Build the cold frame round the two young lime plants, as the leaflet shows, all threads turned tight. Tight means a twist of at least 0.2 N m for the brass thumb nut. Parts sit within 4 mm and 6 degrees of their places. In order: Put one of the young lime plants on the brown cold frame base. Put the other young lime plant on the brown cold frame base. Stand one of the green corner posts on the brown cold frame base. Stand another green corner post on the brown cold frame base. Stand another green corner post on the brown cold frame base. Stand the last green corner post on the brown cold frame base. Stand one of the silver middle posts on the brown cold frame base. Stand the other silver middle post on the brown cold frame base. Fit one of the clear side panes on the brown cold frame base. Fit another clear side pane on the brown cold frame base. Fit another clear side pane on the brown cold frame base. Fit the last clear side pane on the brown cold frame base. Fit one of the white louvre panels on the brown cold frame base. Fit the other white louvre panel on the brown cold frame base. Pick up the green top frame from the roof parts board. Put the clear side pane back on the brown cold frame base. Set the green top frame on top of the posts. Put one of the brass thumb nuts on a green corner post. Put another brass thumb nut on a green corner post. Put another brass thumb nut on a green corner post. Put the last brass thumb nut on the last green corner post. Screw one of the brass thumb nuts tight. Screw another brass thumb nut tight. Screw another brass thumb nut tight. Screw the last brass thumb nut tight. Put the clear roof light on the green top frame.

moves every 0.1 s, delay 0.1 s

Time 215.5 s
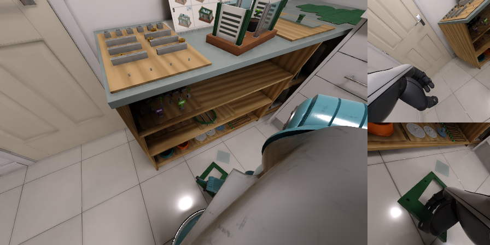C554 R537731282471591469562542566031t515523624i523569625m507569625e555610262 L390527175500600500549500413020t515470624i524435625m507435625e436523111 E453554

Rt502533488
hold
hold
R500500501500500500500
hold
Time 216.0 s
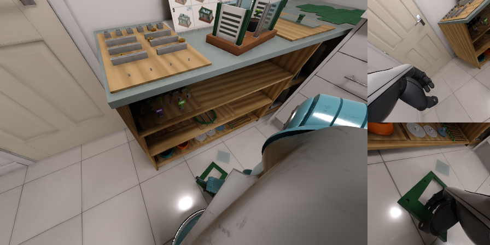C554 R537732282471591469563543565031t514523624i523569625m507569625e553610263 L390527175500600500549500413020t515470624i524435625m507435625e436523111 E453554

R501499501500500500500
R501499500
R500500500500500500500
hold
hold
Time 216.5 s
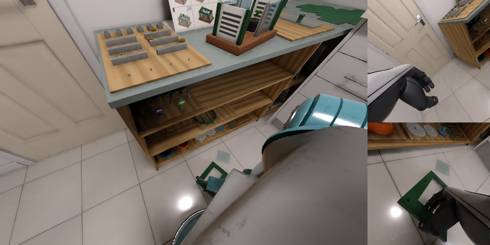C554 R537732282470590469562543565031t514523624i523569625m507569625e553610264 L390527175500600500549500413020t515470624i524435625m507435625e436523111 E453554

hold
B499498500
B499496500
B500495500
B501493500
B500491500
